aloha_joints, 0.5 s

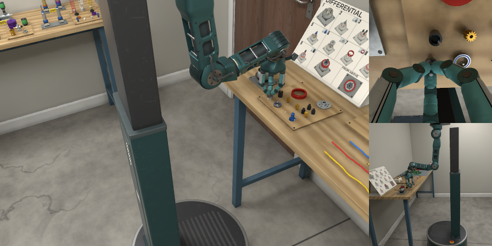R joints -7 0 102 32 -78 125, 408 97 39, 0 0 -100, -48 -88 0, 3, tips 0 -9 153, 9 5 154, -9 5 154. Torso joints 825. Base. Camera -255 -895 830, 23 75 -63, 94 -35 -6
[-0.121, -0.006, 1.784, 0.561, -1.359, 2.188, 0.02, 0.000, -0.009, 0.153, 0.009, 0.005, 0.154, -0.009, 0.005, 0.154, 0.825, 0.000, 0.000, 0.000]

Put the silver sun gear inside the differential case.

[-0.121, -0.002, 1.838, 0.555, -1.409, 2.219, 0.00, 0.000, -0.003, 0.150, 0.001, 0.001, 0.148, -0.001, 0.000, 0.148, 0.825, 0.000, 0.000, 0.000]
